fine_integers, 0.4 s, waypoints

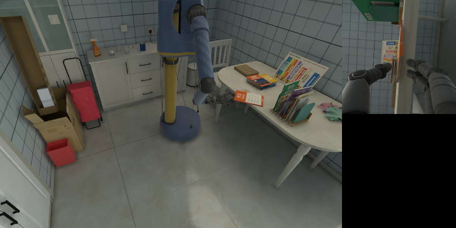R 474 -344 757, 98 22 -1, -1 -2 -100, 35, tips 0 -30 177, 15 28 178, -15 28 178. Base. Camera -90 -1807 1754, -2 77 -64, 100 3 1
47413,-34396,75711,-13258,10440,-10520,3528,0,-2982,17651,1517,2807,17783,-1517,2785,17796,0,0,0

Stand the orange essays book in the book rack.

51448,-33604,75459,-12986,10637,-10654,3593,0,-3035,17669,1517,2780,17826,-1517,2813,17763,-2,-12,-11
